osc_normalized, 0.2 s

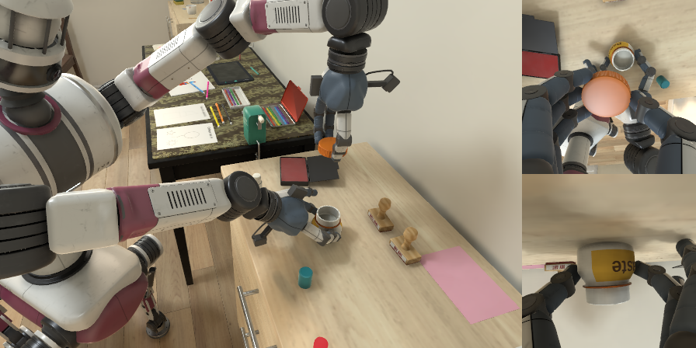R 764 217 871, 53 63 -57, -77 64 0, 55, tips 0 -40 145, 23 78 144, 0 33 146, -23 79 145. L 753 246 1047, 0 0 -100, 52 -86 0, 47, tips 0 30 144, 23 -26 146, 0 -35 147, -23 -25 146. Camera 896 -297 1391, -38 70 -61, 88 48 0

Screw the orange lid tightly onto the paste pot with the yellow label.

[0.000, 0.000, 0.000, 0.000, 0.000, 0.000, 0.36, 0.000, 0.000, 0.000, 0.000, 0.000, 0.000, 0.000, 0.000, 0.000, 0.000, 0.000, 0.000, 0.028, -0.044, -0.187, 0.000, 0.000, 0.014, 0.49, 0.000, 0.000, 0.000, 0.000, 0.000, 0.000, 0.000, 0.000, 0.000, 0.000, 0.000, 0.000]
